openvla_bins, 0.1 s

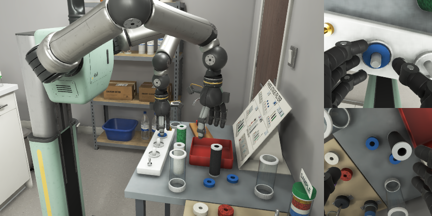R 161 66 899, -1 94 35, 58 -28 76, 95, tips 0 -59 145, 23 54 147, 0 54 147, -23 54 147. L 3 98 1211, 3 92 39, -7 39 -92, 42, tips 0 28 145, 23 -21 145, 0 -32 147, -23 -21 146. Base. Camera 1429, 0 -94 -34

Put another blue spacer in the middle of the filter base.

136 139 132 128 143 133 161 128 130 128 128 125 128 128 125 128 128 125 128 130 110 125 128 129 128 113 128 129 128 128 126 128 128 128 128 128 126 128 128 128 128
